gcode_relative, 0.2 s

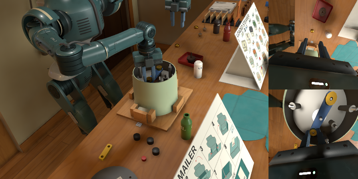R 444 -80 164, 0 0 -100, 79 61 0, 23. L 427 267 255, 0 1 -100, 100 -1 0, 38. Base. Camera 882 -836 761, -45 66 -60, 86 50 -10

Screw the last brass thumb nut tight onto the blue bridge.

T1 G91 G1 X0.0 Y0.0 Z0.0 A0.0 B0.0 C-24.3 S0.1
